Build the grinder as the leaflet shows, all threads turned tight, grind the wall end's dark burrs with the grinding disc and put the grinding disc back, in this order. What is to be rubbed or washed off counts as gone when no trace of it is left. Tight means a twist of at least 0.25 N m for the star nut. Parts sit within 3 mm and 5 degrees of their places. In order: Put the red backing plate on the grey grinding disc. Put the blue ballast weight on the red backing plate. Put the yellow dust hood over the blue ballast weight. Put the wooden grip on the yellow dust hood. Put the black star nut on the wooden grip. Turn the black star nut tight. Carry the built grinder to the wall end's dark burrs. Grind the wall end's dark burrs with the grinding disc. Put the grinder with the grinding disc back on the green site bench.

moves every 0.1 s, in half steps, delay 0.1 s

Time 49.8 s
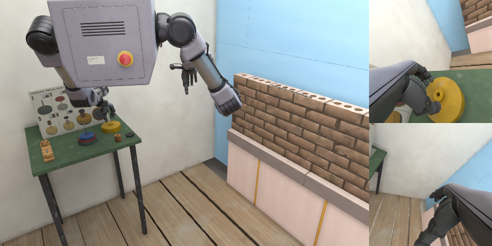C526 R499612585501600504497496600096t515488623i526605624m505606625r484606622l460602603e541599498 L376670624500600500470500405048t515484624i523421626m505421626r489460566l473463559e383598527

L502536500t501489498i500506499m500506498r500500498l500500498
L502528500t500499500i500501500m500501500r500501500l500500501
L500514500i500501500m500501500r500500501l500500501
Lm500498501r500500501l500500501
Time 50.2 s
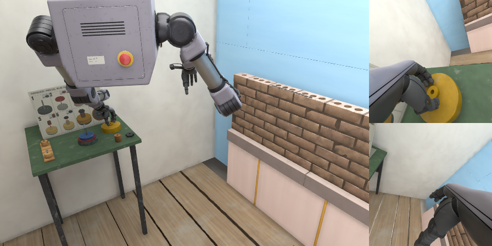C526 R499612585501600504497496600096t515488623i526605624m505606625r484606622l460602603e541599498 L376677624500600500470500405040t516479624i523424625m505424625r489460565l473463559e383595531

hold
Lt500499500i500502500m500502500
Lt500495500i500505500m500505500
hold
Li500505500m500505500
Lt500496500i500505500m500505500
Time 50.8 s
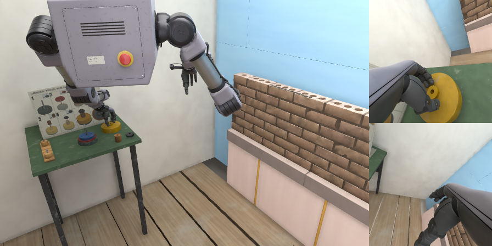C526 R498612585501600504497496600096t515488623i526605624m505606625r484606622l460602603e541599498 L376677625500600500470500405037t515479624i523427625m505427625r489460566l473463560e383595531

Li500505500m500505500
Lt500496500i500505500m500505500
Lt500496500i500505500m500505500
Lt500496500i499505500m500505500
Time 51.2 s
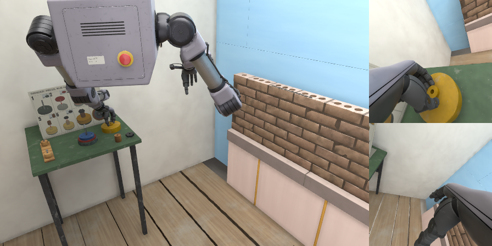C526 R499612585501600504497496600096t515488623i526605624m505606625r484606622l460602603e541599498 L376677625500600500470500405028t515476624i522432626m505433625r489460566l473463560e383595531

Lt500495499i500503499m500502499
L500504498t501485496i499507498m500506497r500500498l500500498
Lt502476492i499511496m500510495r500500497
L500500498t503474491i499512496m500511495l500500497
L500486498500502500500t503474492i499513496m500512495r500500497
L500468500500506500500t503475492i499514496r500500497l500500498
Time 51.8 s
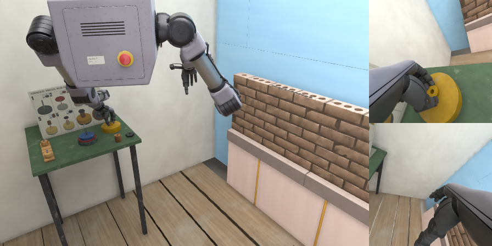C526 R499612585501600504497496600096t515488623i526605624m505606625r484606622l460602603e541599498 L376676624500600500469500405024t515473624i522434625m505435625r489460563l473463557e383596530

L500444502500512500500t503476492l500500498
L496430498500518500500r500500497l500500498
L484426480500524500500
L472428462498524498500r500499497l500499498
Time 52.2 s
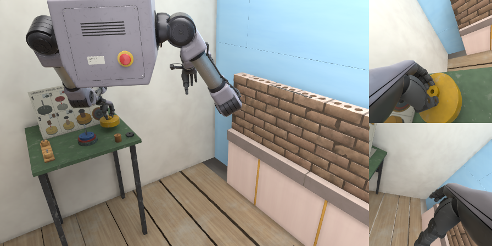C526 R499612585501600504497496600096t515488623i526605624m505606625r484606622l460602603e541599498 L376665624500600500460500408024t515473624i522434625m505435625r489460560l473463555e382598526

L463430446498526498500
L457434440500526500500
L455440437500524500500r500499498l500499498
L455448433498526498500
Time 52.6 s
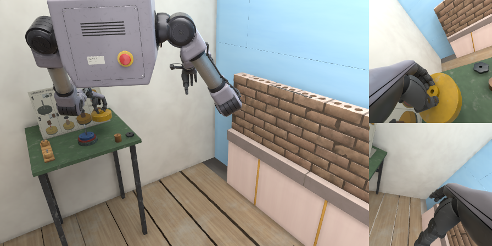C526 R499612585501600504497496600096t515488623i526605624m505606625r484606622l460602603e541599498 L366648610499600501441500419024t515473624i522434625m505435625r488459557l473461553e369604513

L453466431498526498500
L453484431498526498500
L453496433498524498500r500499500l500499499
L455500437498522498500
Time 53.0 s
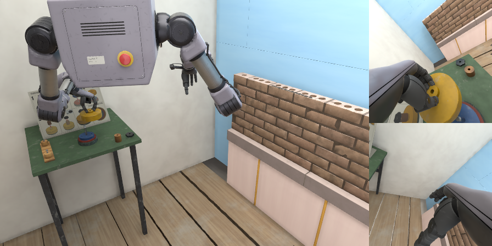C526 R499612585501600504497496600096t515488623i526605624m505606625r484606622l460602603e541599498 L356643595500600500427500431024t515473624i522434625m505435625r488458556l472461551e353603502

L465502450498518500500
L476502466500512500500
L488500484500506498500
hold
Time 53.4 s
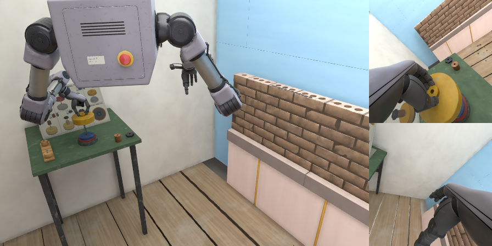C526 R499612585501600504497496600096t515488623i526605624m505606625r484606622l460602603e541599498 L351644587500600500421500439024t515473624i522434625m505435625r488457556l472460551e345601495

hold
hold
hold
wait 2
L500508498
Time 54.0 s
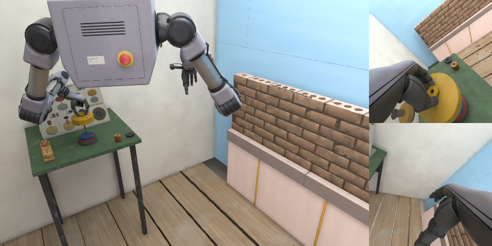C526 R499612585501600504497496600096t515488623i526605624m505606625r484606622l460602603e541599498 L351644587500600500421500439024t515473624i522434625m505435625r488457556l472460550e344601495

L500516498
L500520498
L500518500
L500518500
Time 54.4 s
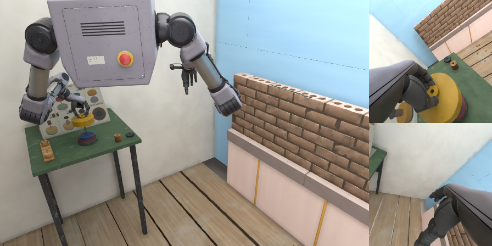C526 R499612585501600504497496600096t515488623i526605624m505606625r484606622l460602603e541599498 L351647586500600500421500439024t515473624i522434625m505435625r488457556l472460550e345601495

L500518500
L500524500
L500532500
L500542500
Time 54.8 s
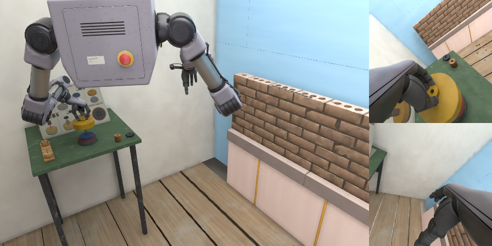C526 R499612585501600504497496600096t515488623i526605624m505606625r484606622l460602603e541599498 L351652586500600500421500439024t515473624i522434625m505435625r488457556l472460550e347602495

L500554500
L500560500
L500560500
L500550498
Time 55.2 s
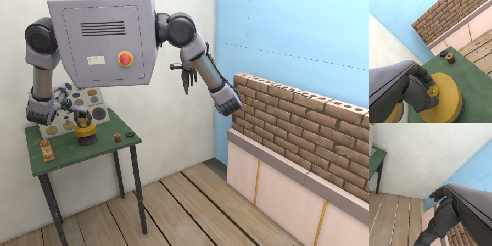C526 R499612585501600504497496600096t515488623i526605624m505606625r484606622l460602603e541599498 L351663586501600500421500439024t515473624i522434625m505435625r488457556l472460550e351603497

L500538498
L500530500
L500520500t502481495i499511497m500509497
L500510498t501494499i500504499m500503499
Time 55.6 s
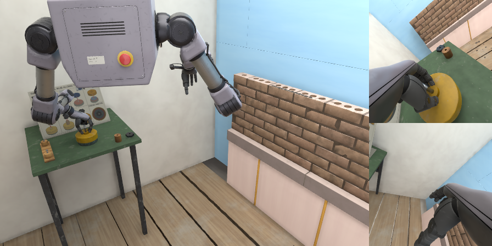C526 R499612585501600504497496600096t515488623i526605624m505606625r484606622l460602603e541599498 L351672586501600500421500439024t515473624i522434625m505435625r488457556l472460550e354604500

Lt500501500i500499500m500499500
hold
Li500499500m500499500
Lt500501500i500499500
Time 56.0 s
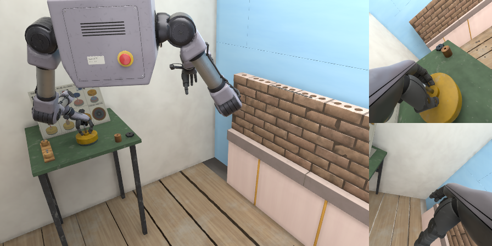C526 R499612585501600504497496600096t515488623i526605624m505606625r484606622l460602603e541599498 L351673586500600500421500439028t515475624i522432625m505433625r488457556l472460550e354604500

Lt500503500i500497500m500497500
Lt500507500i501493500m500493500r500501503l500501502
Lt500511500i501489500m500488500r500501505l500501504
Lt500510500i501489500m500492500r500501505l500501504
Lt500506500i501491500r500501506l500501505
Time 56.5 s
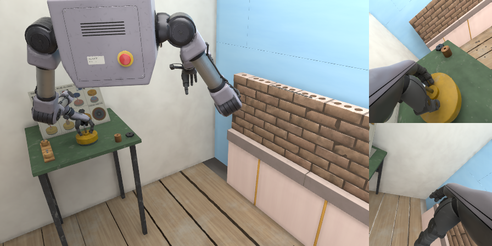C526 R499612585501600504497496600096t515488623i526605624m505606625r484606622l460602603e541599498 L351673586500600500421500439044t515483624i523424625m505424625r488458559l473461553e354604500

Lt501500500r500501505l500501504
L500498500t500499500i500499500m500497500r500501504l500501504
L500484500500502500500t500503500i500499500m500493500
L500466502500504500500t500505500i500498500m500493500r500501501
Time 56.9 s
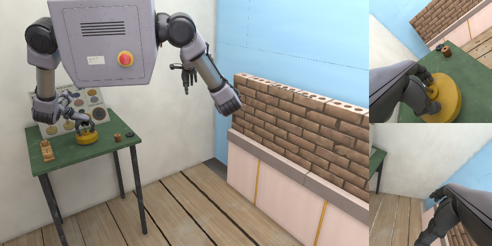C526 R499612585501600504497496600096t515488623i526605624m505606625r484606622l460602603e541599498 L351673586500600500421500439051t515486624i524418625m505421625r489459565l473462558e354604500

L500446502500510500500l500500501
L504432500500516500500
L518430500500522500500
L540440500498526500500
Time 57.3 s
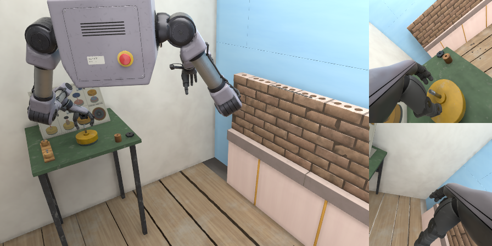C526 R498612585501600504497496600096t515488623i526605624m505606625r484606622l460602603e541599498 L352660586500600500415500447060t515490624i524416625m505415625r489460566l473462559e351603499

L568466501498528500500
L588496499500526500500
L596516499500526498500
L594524499500526498500
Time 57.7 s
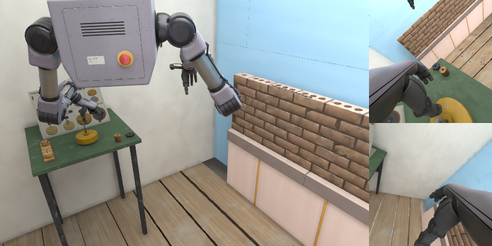C526 R499612585501600504497496600096t515488623i526605624m505606625r484606622l460602603e541599498 L367655586500600500406500465060t515490624i524416625m505415625r489460566l473462560e358605502

L590530499498524500500
L590538497498524500500
L580536499500522500500
L566534501500522500500
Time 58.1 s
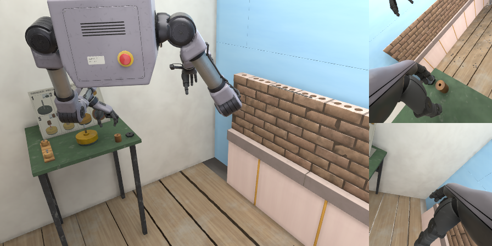C526 R499612585501600504497496600096t515488623i526605624m505606625r484606622l460602603e541599498 L387662586500600500401500483060t515490624i524416625m505415625r489460566l473462560e376607507

L546528501500518500500
L526520500500512500500
L512512498500508500500
hold
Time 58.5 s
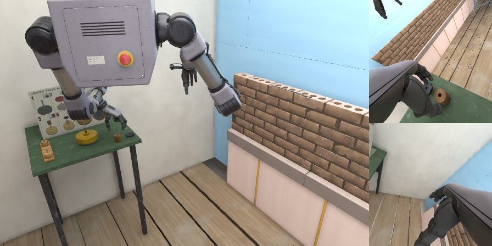C526 R499612585501600504497496600096t515488623i526605624m505606625r484606622l460602603e541599498 L396668586500600499400500496060t515490624i524416625m505415625r489460566l473462560e385606511

L500500500
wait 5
L500516500t500497500i500503500m500503500
L498532498t500493500
L498538498t500498500i500501500m500501500
